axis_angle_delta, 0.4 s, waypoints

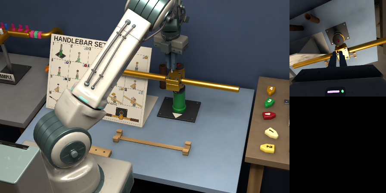R 613 -119 1018, 0 -1 -100, -24 -97 1, 9. Base. Camera -553 -461 1860, 73 28 -63, 31 -95 -6

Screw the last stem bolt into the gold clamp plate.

position: 0.0 0.0 -1.5; gripper: 0.0
base: 0.0 0.0 0.0
